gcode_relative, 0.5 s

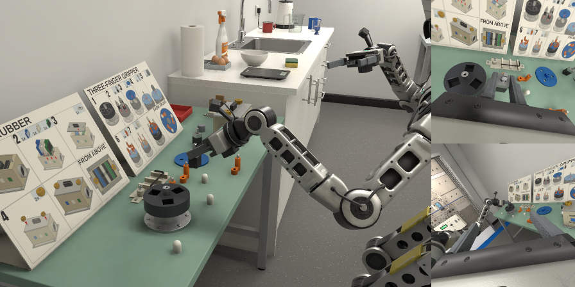R 353 -89 318, 41 91 -7, 88 -42 -25, 110. L 591 433 158, 83 5 -56, 5 -100 0, 24. Base. Camera 61 1271 603, 45 -80 -39, -87 -49 1

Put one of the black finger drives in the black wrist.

T2 G91 G1 X42.6 Y87.8 Z-8.9 A0.0 B-0.3 C5.7 S0.3
